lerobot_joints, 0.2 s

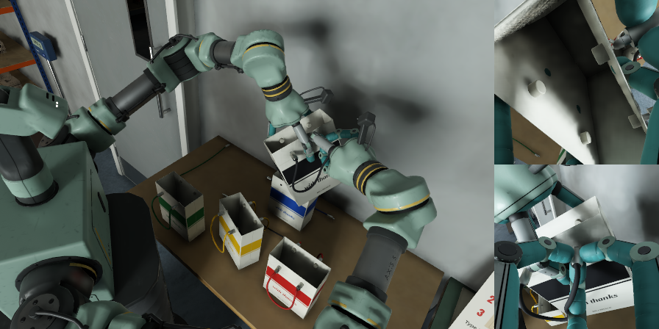R joints 101 36 -76 72 -48 71 -130, 584 -49 1392, 4 97 -23, 82 -16 -56, 6, tips 0 -12 132, 10 6 133, -8 6 132. L joints 118 16 -82 82 -119 108 -59, 569 2 1339, 42 -19 -89, -10 -98 17, 65, tips 0 48 147, 29 -23 145, -30 -22 146. Torso joints 454. Base. Camera 224 -480 1801, 29 67 -68, 94 -35 6
{"right_j1.pos": 100.7, "right_j2.pos": 36.3, "right_j3.pos": -76.1, "right_j4.pos": 72.1, "right_j5.pos": -48.0, "right_j6.pos": 71.3, "right_j7.pos": -130.4, "right_grip.pos": 5, "right_thumb_x.pos": 0.0, "right_thumb_y.pos": -11.6, "right_thumb_z.pos": 132.0, "right_index_x.pos": 10.3, "right_index_y.pos": 6.5, "right_index_z.pos": 132.6, "right_middle_x.pos": -7.8, "right_middle_y.pos": 6.0, "right_middle_z.pos": 132.1, "left_j1.pos": 118.0, "left_j2.pos": 15.7, "left_j3.pos": -82.0, "left_j4.pos": 81.5, "left_j5.pos": -118.9, "left_j6.pos": 107.8, "left_j7.pos": -59.0, "left_grip.pos": 46, "left_thumb_x.pos": 0.0, "left_thumb_y.pos": 48.3, "left_thumb_z.pos": 146.8, "left_index_x.pos": 28.5, "left_index_y.pos": -22.9, "left_index_z.pos": 145.3, "left_middle_x.pos": -29.6, "left_middle_y.pos": -21.8, "left_middle_z.pos": 145.8, "t1.pos": 454.2, "forward.pos": 0.0, "left.pos": 0.0, "turn_left.pos": 0.0}

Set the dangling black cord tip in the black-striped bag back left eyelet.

{"right_j1.pos": 100.8, "right_j2.pos": 36.4, "right_j3.pos": -76.1, "right_j4.pos": 72.0, "right_j5.pos": -48.0, "right_j6.pos": 71.5, "right_j7.pos": -130.5, "right_grip.pos": 2, "right_thumb_x.pos": 0.0, "right_thumb_y.pos": 1.3, "right_thumb_z.pos": 121.4, "right_index_x.pos": -7.8, "right_index_y.pos": -4.6, "right_index_z.pos": 114.8, "right_middle_x.pos": 9.5, "right_middle_y.pos": -5.1, "right_middle_z.pos": 114.5, "left_j1.pos": 118.0, "left_j2.pos": 15.8, "left_j3.pos": -82.0, "left_j4.pos": 81.5, "left_j5.pos": -118.9, "left_j6.pos": 107.8, "left_j7.pos": -59.1, "left_grip.pos": 35, "left_thumb_x.pos": 0.0, "left_thumb_y.pos": 36.5, "left_thumb_z.pos": 145.3, "left_index_x.pos": 24.8, "left_index_y.pos": -18.0, "left_index_z.pos": 144.3, "left_middle_x.pos": -27.2, "left_middle_y.pos": -14.3, "left_middle_z.pos": 144.8, "t1.pos": 454.2, "forward.pos": 0.1, "left.pos": -0.2, "turn_left.pos": 0.0}
